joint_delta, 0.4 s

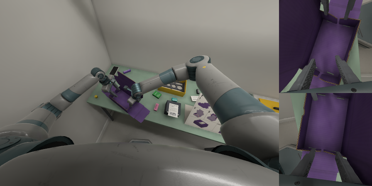R joints 76 7 -118 101 -123 57 -127, 484 76 78, 13 17 -98, 82 -57 1, 60. L joints 32 40 -44 102 60 -84 -58, 562 224 113, 7 -29 -96, -98 15 -12, 59. Torso joints 895. Base. Head 3 57. Camera 123 5 807, 54 3 -84, 5 -100 0

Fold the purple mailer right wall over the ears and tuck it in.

R493499496486507491488501 L597472430394505435311500 B500500500
